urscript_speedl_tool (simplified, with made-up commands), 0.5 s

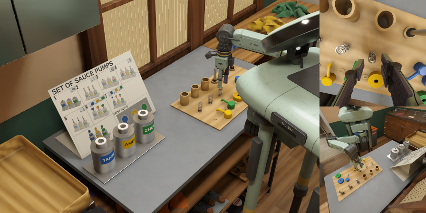R 265 955 1459, 0 100 0, 44 0 90, 37. Base. Camera 1042, -2 60 80, 100 3 0

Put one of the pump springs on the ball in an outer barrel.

speedl(in_tool([-0.001, -0.003, 0.057, 0.00, 0.00, 0.02]), a=5)
rq_move(177)
set_base([0.000, 0.000, 0.000])
